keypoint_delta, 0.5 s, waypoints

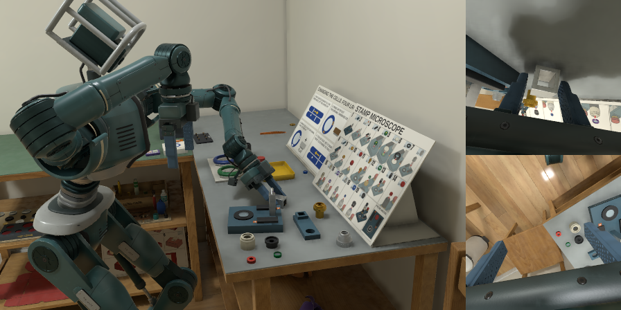R -132 328 952, 0 100 -1, 20 1 98, 110. L 105 594 1251, 59 71 -39, 55 0 83, 44. Base. Camera 616, -2 33 94, 100 5 0

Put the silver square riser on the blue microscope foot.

L504504498500500500500500500
